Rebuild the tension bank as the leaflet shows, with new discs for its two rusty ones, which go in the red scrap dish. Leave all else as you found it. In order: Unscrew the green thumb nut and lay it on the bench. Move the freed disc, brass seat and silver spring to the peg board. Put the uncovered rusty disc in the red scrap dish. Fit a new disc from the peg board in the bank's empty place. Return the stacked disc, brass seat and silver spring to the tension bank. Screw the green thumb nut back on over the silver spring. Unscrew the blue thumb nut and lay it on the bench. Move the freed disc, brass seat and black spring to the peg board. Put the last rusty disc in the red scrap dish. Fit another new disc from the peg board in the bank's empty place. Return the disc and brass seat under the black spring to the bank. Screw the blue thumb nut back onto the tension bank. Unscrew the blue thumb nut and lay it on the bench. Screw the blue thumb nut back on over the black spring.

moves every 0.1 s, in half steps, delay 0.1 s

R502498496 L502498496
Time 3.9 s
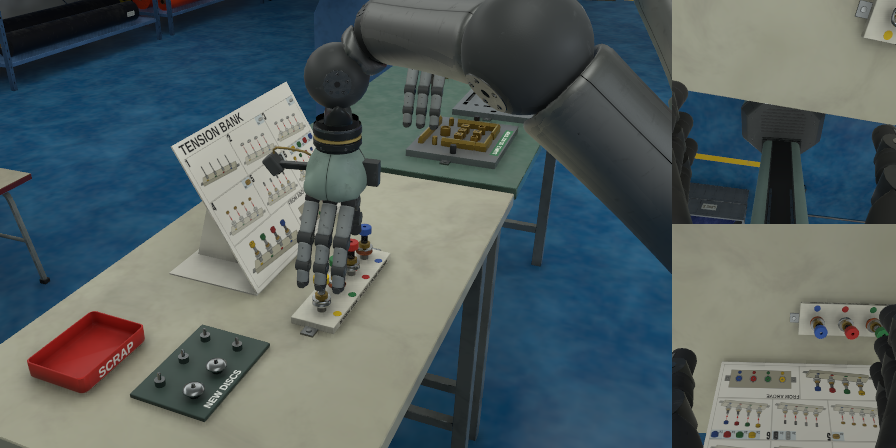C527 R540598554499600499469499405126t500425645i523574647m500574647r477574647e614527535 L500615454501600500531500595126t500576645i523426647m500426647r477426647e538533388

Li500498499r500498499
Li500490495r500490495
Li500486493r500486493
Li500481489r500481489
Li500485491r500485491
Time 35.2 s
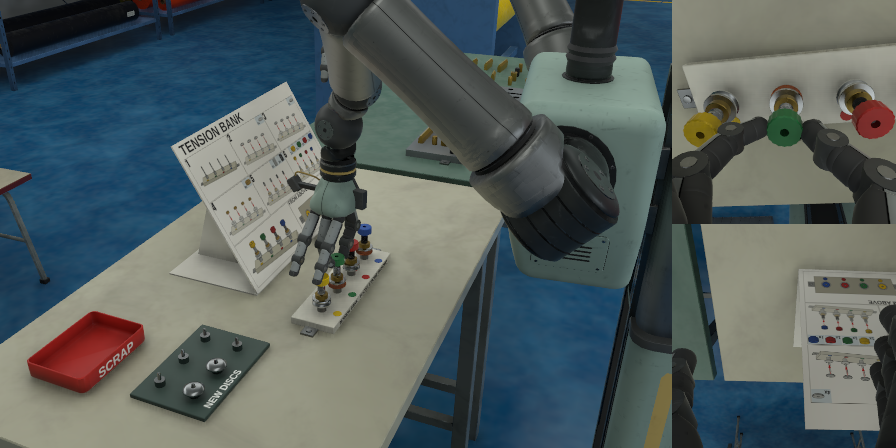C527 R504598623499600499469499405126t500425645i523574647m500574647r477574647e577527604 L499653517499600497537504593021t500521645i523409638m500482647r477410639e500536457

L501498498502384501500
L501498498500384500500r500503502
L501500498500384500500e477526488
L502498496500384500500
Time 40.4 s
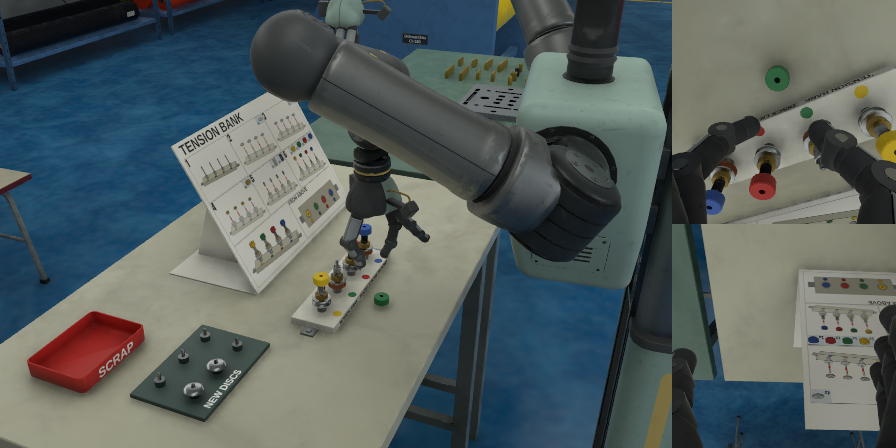C527 R504598623499600499469499405126t500425645i523574647m500574647r477574647e577527604 L511648513503600502413504451036t500528645i523402634m500474647r477398629e490547446

L444490509498576499500e510486508
L458504508500562500500i500496496
L474526504501538503500i500497497
L491548501
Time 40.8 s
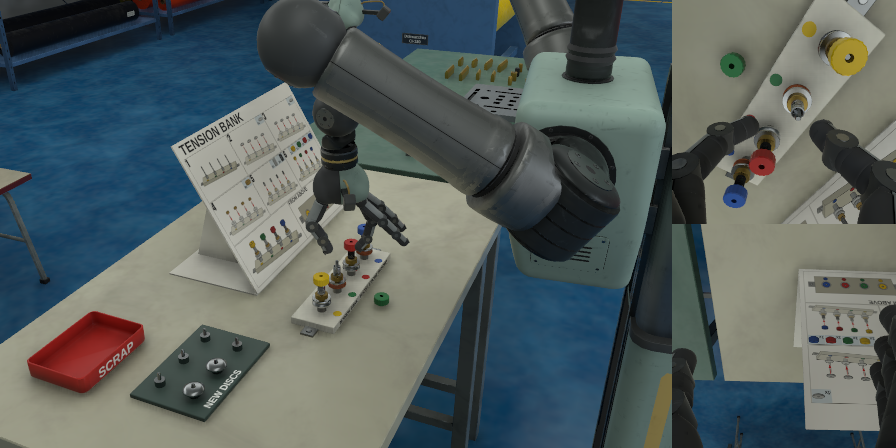C527 R504599623500600499469499405126t500425645i523574647m500574647r477574647e577527604 L500647516504600499400504500036t500528645i523400631m500474647r477398629e491546448

L499552497
L502542496i500499499
L502524496
hold
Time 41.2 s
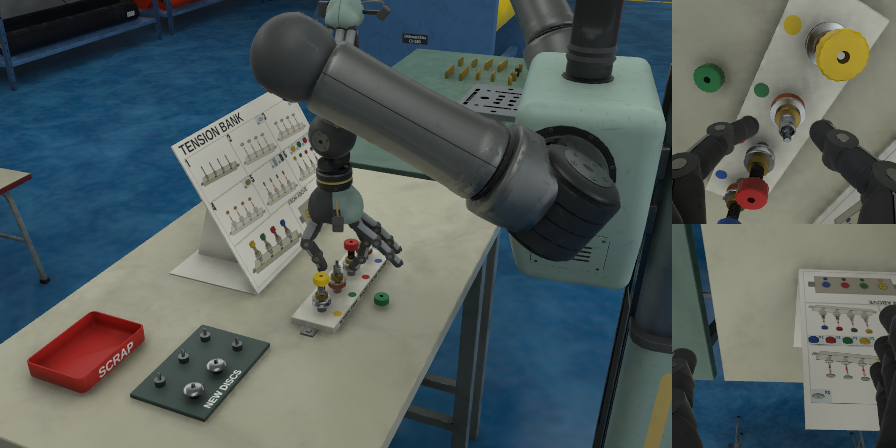C527 R504599623500600499469499405126t500425645i523574647m500574647r477574647e578527604 L499657516503600499400503502036t500528645i523398629m500474647r477398629e488551450

L503500497
hold
L501500498
L499506502
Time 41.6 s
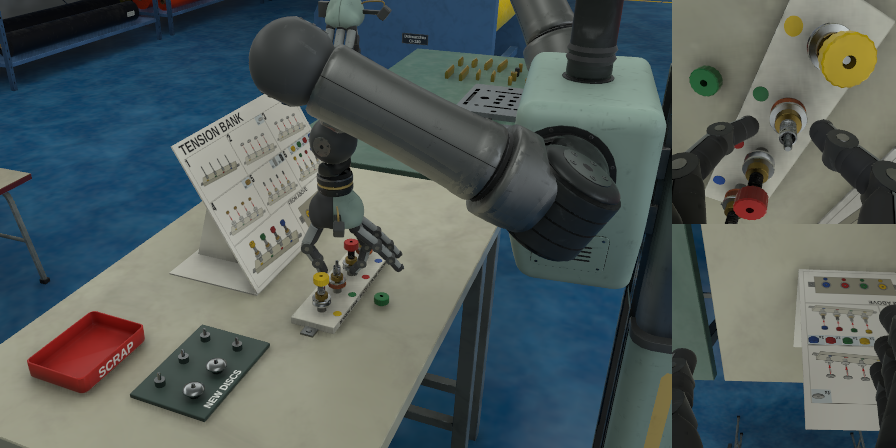C527 R504598623499600499469499405126t500425645i523574647m500574647r477574647e578527604 L500658516503600500400503502036t500528645i523397629m500474647r477398629e488552450

L498514504
L499522502500498500500
L501524498500496500500t500497499m500503499
L502514496500500500500t500494499m500506499
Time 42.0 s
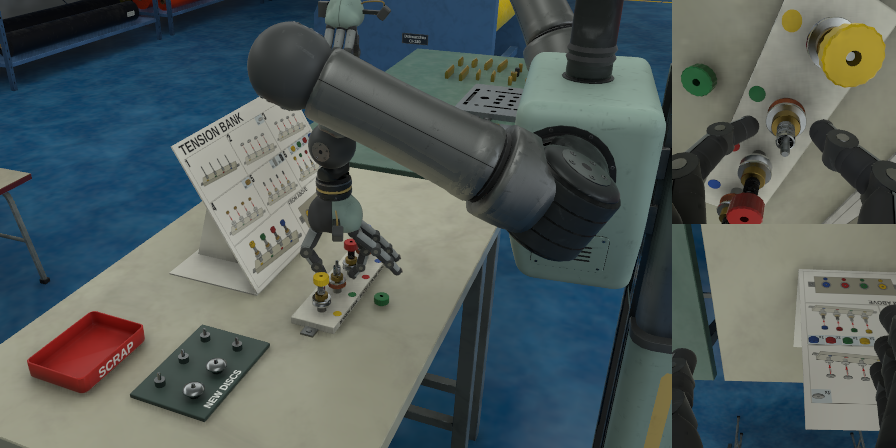C527 R504599623500600499469499405126t500425645i523574647m500574647r477574647e578527604 L499662517503600500400503501036t500528645i523397629m500474647r477398629e487555452

L502504496
L501498498500502500500t500495500m500505500
Lt500498500m500504500
Li500501501m500503499r500500501
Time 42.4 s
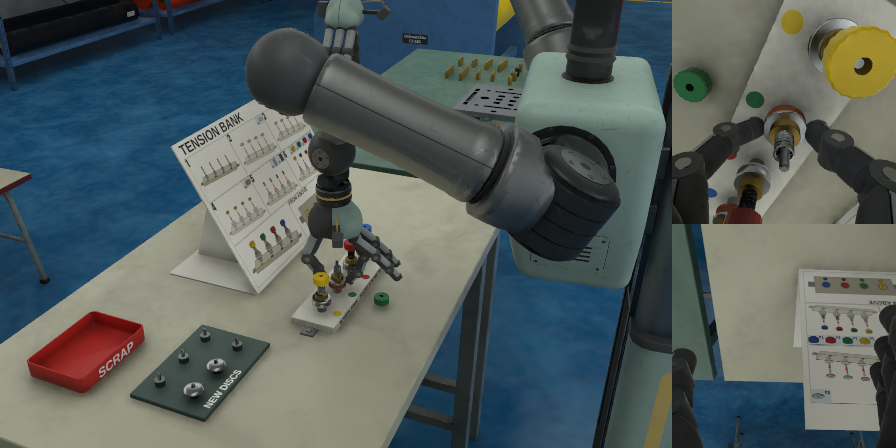C527 R504598623500600500469499405126t500425645i523574647m500574647r477574647e578527604 L499663517504600499400504502027t500524645i523397629m500479646r477398629e487555453

Lt500496499i500504504m500506498r500503503
Li500506505r500506505
L502490496t500495498i500506505m500507498r500506505
L502476496i500506505r500506505
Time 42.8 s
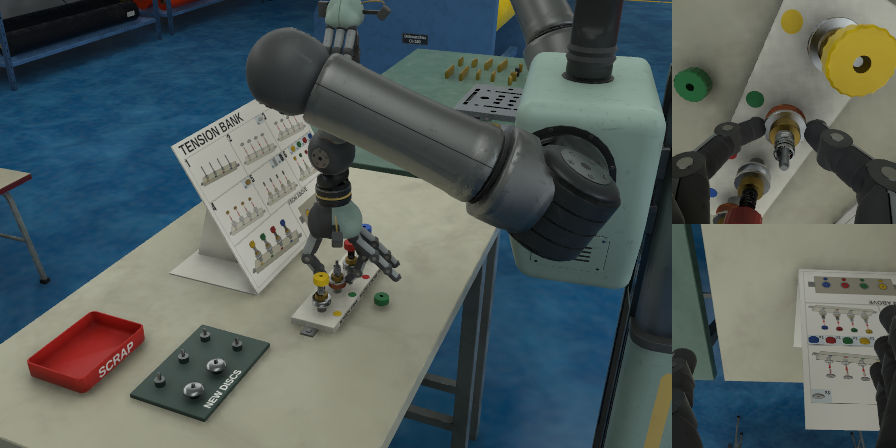C527 R504598623499600499469499405126t500425645i523574647m500574647r477574647e578527604 L499663517504600499400504502026t500523645i523402633m500480646r477401632e487555452

L501462498t500495499i500506505r500506505e510474491
L501454498r500506505e513470490
L501450498i500501501r500503502e514472488
L502450496r500499500
